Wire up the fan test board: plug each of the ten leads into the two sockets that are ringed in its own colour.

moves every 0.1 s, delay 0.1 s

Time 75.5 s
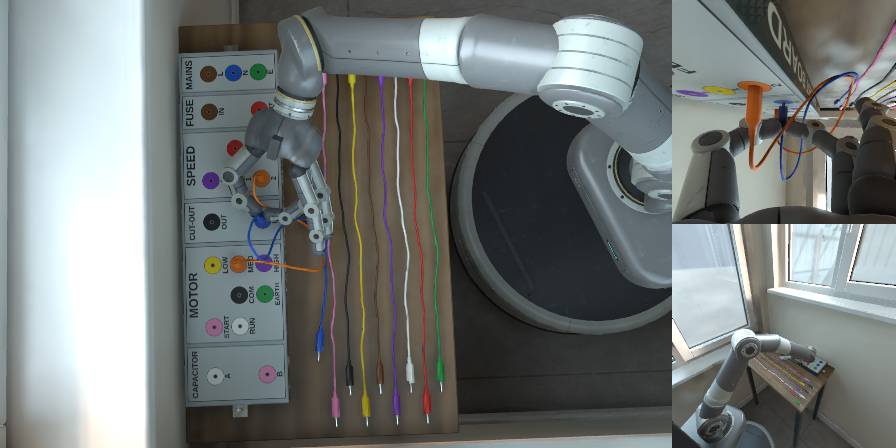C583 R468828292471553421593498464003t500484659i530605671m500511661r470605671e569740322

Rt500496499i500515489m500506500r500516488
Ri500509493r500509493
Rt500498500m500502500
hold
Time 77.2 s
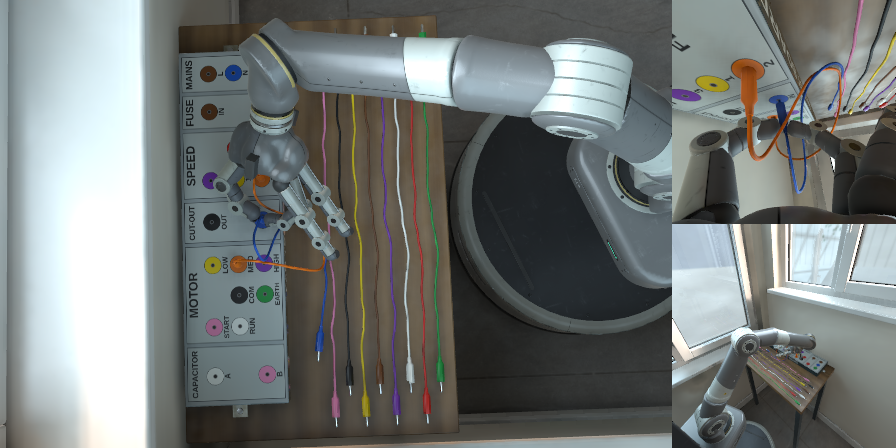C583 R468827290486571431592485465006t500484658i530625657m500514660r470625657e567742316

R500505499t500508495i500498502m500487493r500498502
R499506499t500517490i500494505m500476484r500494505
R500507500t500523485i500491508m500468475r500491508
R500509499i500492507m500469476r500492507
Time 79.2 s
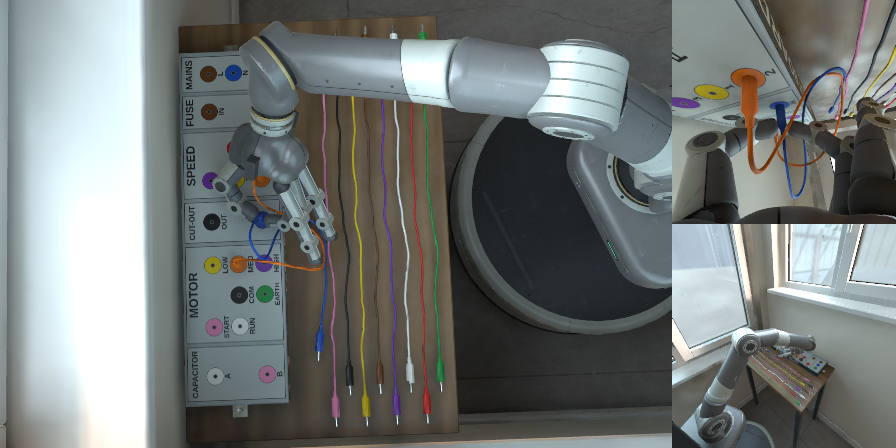C583 R468829290486571431592484465011t500480658i530603674m500515659r470602674e566742316

R500499501t500499500
R503492506
R505484513
R507479518t500501500i500508495r500508495
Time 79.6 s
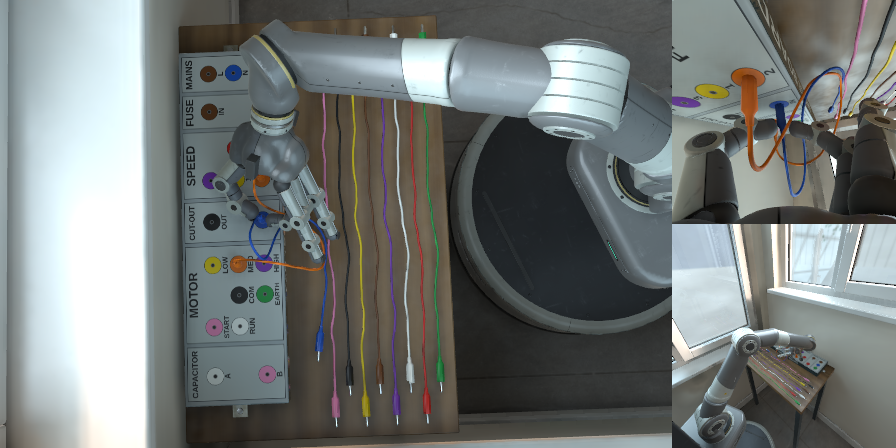C583 R468827292486571431592484465014t500479658i530606672m500516659r470606672e568741317

R507476520i500511492m500501500r500511492
R507471516502497504500
R506465508503495509500i500509493r500510492
R503460491506492515500i500509492r500509492
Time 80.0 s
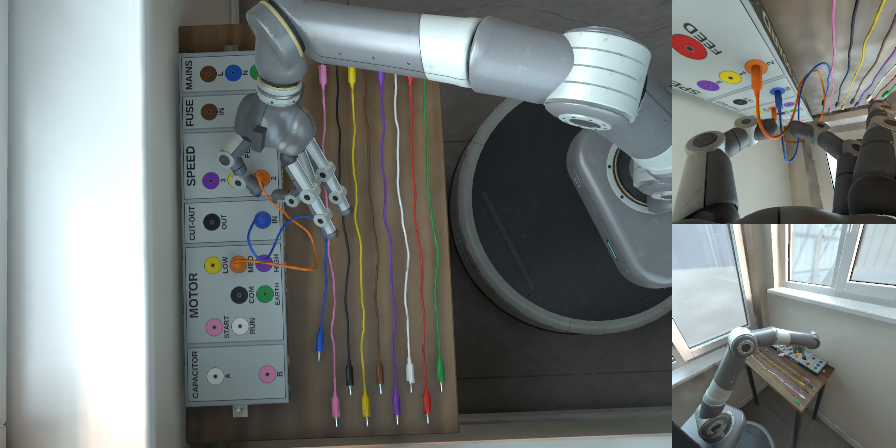C583 R471815299484572432594489467014t500480658i530616665m500517660r470616665e574737318

R500459474509489520500
R499468459511487523500i500505495r500505496
R498481453512486524500
R497489452512486524500
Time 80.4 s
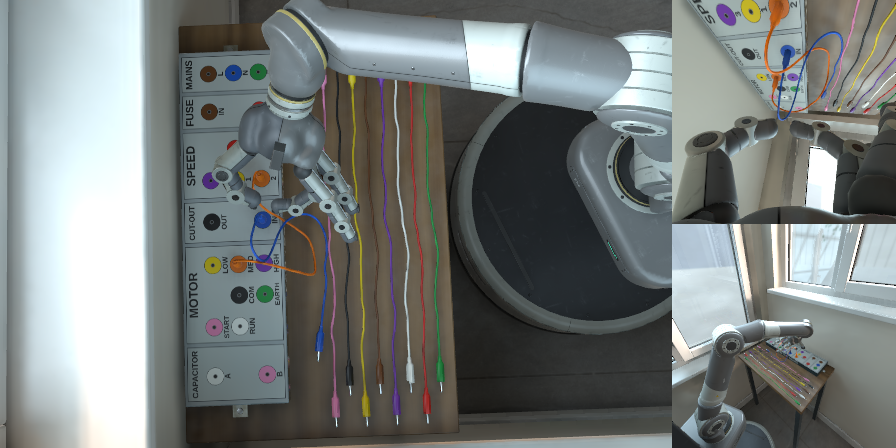C583 R471801289474574437597518482014t500480658i530623658m500517660r470623658e584731314

R497492454513487523500
R498492455514488522500i500501500
R498492455515488521500
R498492452517487521500
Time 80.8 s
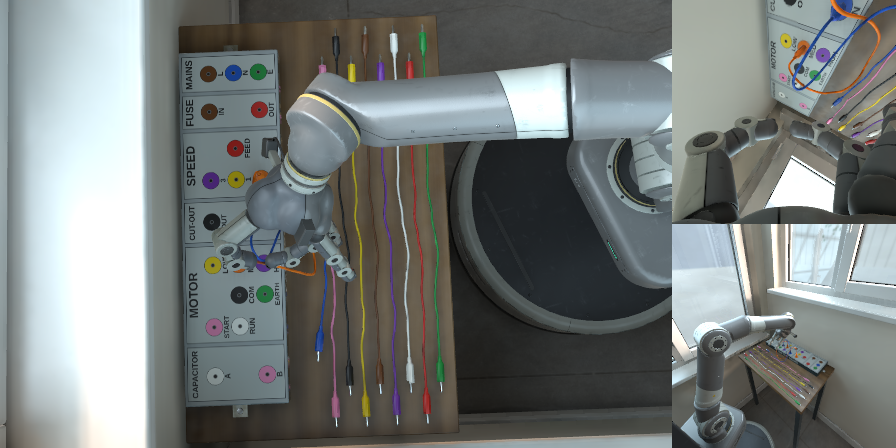C583 R470796266459574446583555512014t500480658i530625656m500517660r470625657e596727308

R497495450518487521500
R497506450517488519500
R497521455516489516500
R498534468512492511500
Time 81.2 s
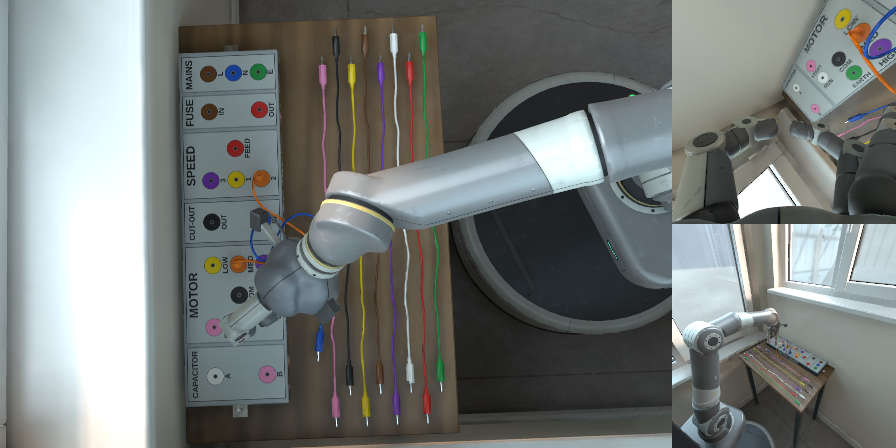C583 R468795248448573455561568540014t500480658i530625657m500517660r470625657e598727304

R499538483507496507500
R500532494
R500521499
R500510501
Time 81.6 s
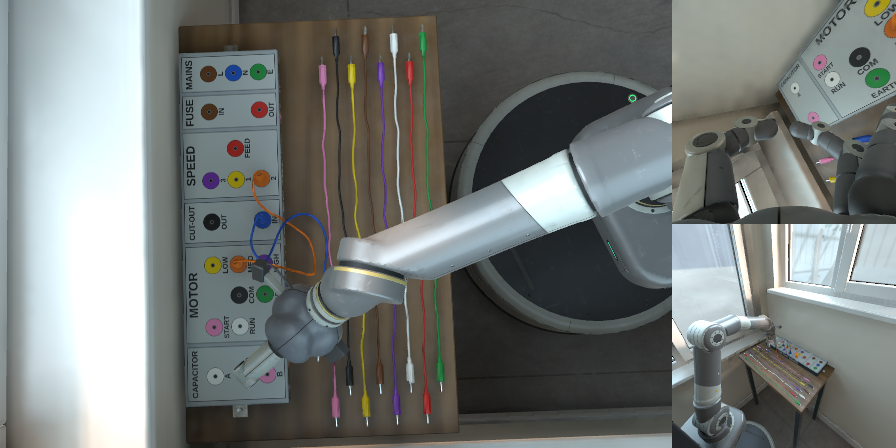C583 R468809238443571460549569553014t500480658i530625657m500517660r470625657e595728300

R500504501
hold
hold
R500507500
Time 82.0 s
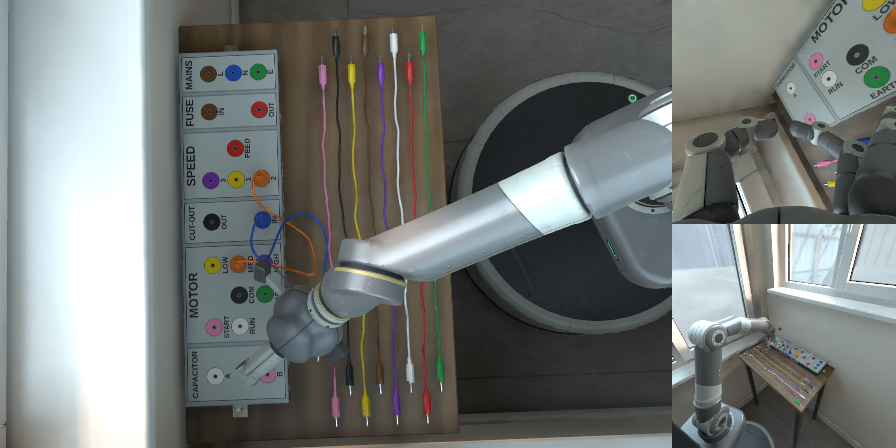C583 R468812238443571460549569552014t500480658i530625657m500517660r470625657e594729300

R500513500
R499517500
R500516500
R500513500e494502504
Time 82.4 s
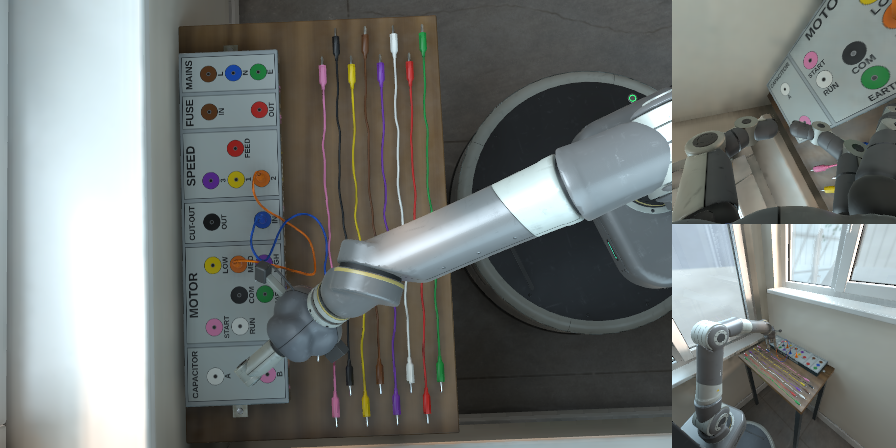C583 R468818238443571460549569552014t500480658i530625657m500517660r470625657e592729300

R500508499
R500504496
R501501490
R501500487
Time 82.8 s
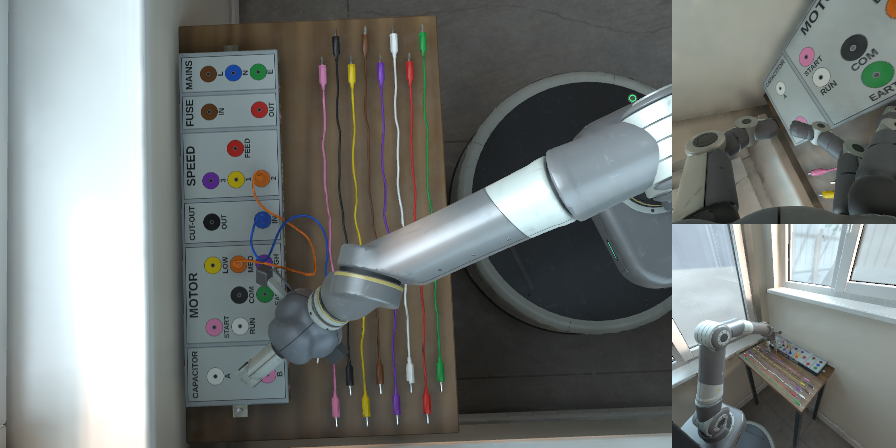C583 R468821236443571460549569553014t500480658i530625657m500517660r470625657e590730299

R500499484
R500499483
R501500483
R501500483
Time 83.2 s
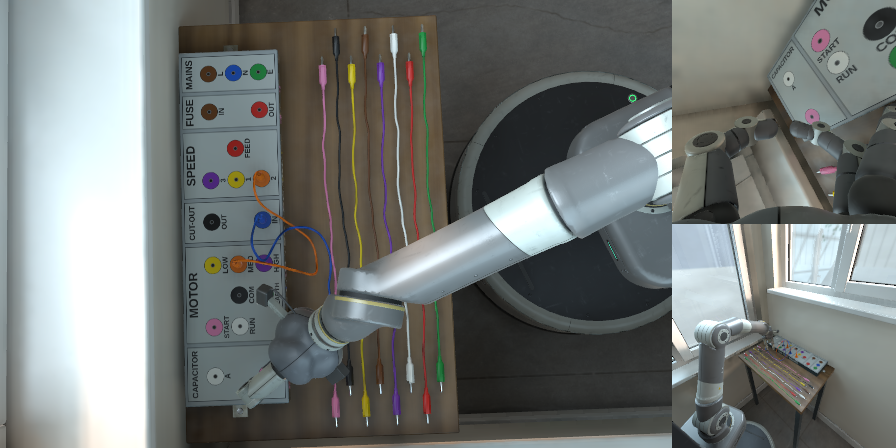C583 R468821230443572460550569553014t500480658i530625657m500517660r470625657e589731296

R500500482
R500500483
R501500483r500499500
R501500483
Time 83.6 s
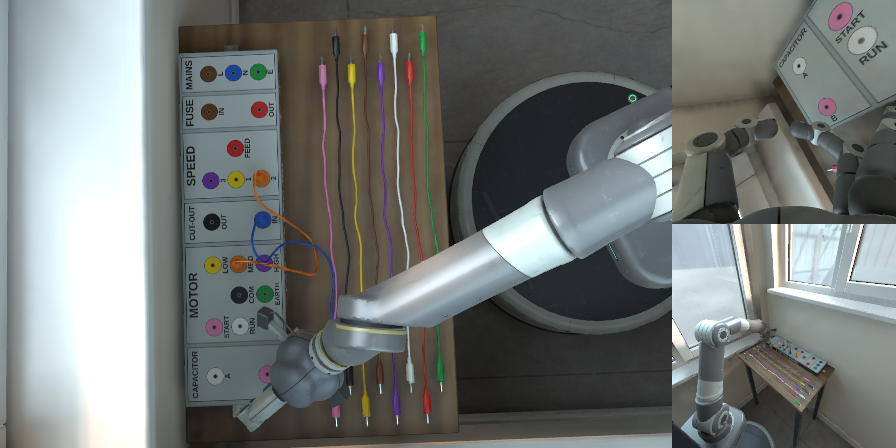C583 R468821222443572460550569553014t500480658i530625657m500517660r470625657e588732292

R501500482r500501499
R500500483
R500500483
R501500483r500499501
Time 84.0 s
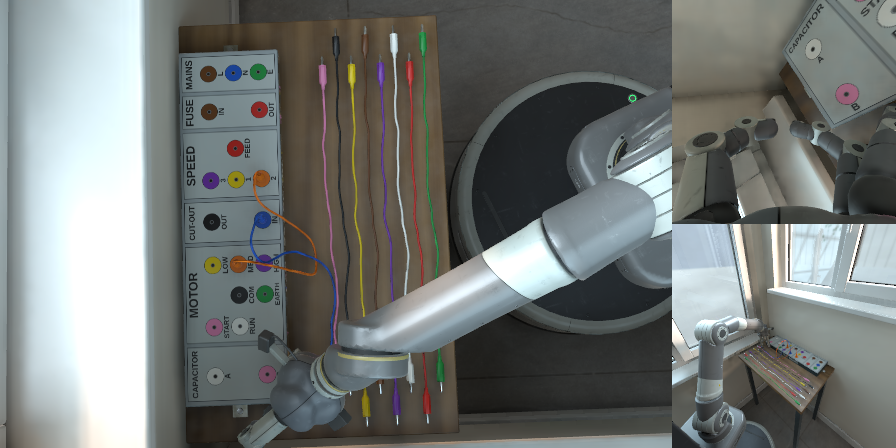C583 R468821214443572460550569553014t500480658i530625657m500517660r470626656e588734287

R501500483
R500501486
R500500489
R500497495
